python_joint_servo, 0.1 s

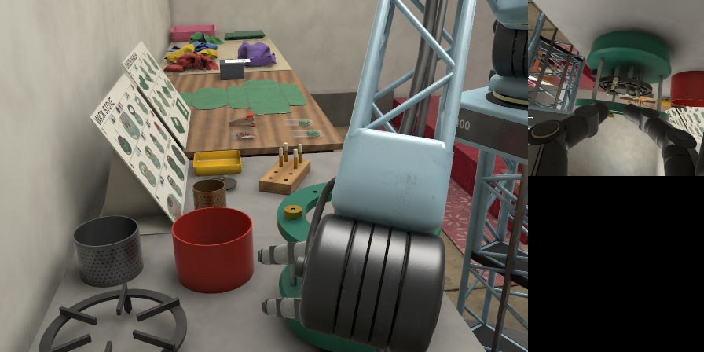R joints -18 55 12 83 -23 101 75, 598 172 187, -59 -60 -54, 76 -63 -12, 17, tips 0 -21 176, 30 122 160, 0 19 178, -30 125 157. Torso joints 507. Base. Camera 967 553 540, -46 -79 -39, -86 51 -3
arm.servo_j([-0.313, 0.958, 0.217, 1.440, -0.404, 1.757, 1.301])
arm.gripper.move(0.017)
arm.move_thumb(0.000, -0.021, 0.176)
arm.move_index(0.030, 0.122, 0.160)
arm.move_middle(0.000, 0.019, 0.178)
arm.move_ring(-0.030, 0.125, 0.157)
torso.move(0.507)
base.move(0.000, 0.000, 0.000)

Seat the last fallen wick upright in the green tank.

arm.servo_j([-0.399, 1.095, 0.106, 1.354, -0.394, 1.873, 1.271])
arm.move_thumb(0.000, -0.021, 0.175)
arm.move_index(0.030, 0.126, 0.156)
arm.move_ring(-0.030, 0.124, 0.157)
